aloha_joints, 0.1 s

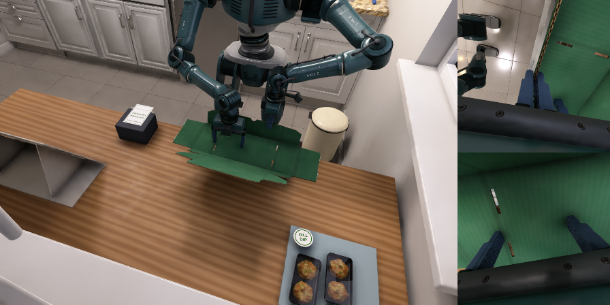R joints 45 5 -67 74 -137 91 -125, 444 10 815, 0 0 -100, -6 100 0, 100. L joints 79 43 -111 118 65 -69 -7, 354 152 871, 5 -1 -100, 100 1 5, 4. Torso joints 469. Base. Camera 1183 209 1621, -64 -17 -75, -29 96 3
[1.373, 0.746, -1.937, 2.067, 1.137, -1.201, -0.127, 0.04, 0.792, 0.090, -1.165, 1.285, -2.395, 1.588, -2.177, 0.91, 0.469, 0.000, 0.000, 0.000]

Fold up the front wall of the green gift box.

[1.362, 0.756, -1.942, 2.064, 1.159, -1.203, -0.119, 0.00, 0.784, 0.094, -1.165, 1.276, -2.396, 1.572, -2.180, 0.91, 0.469, 0.000, 0.000, 0.000]
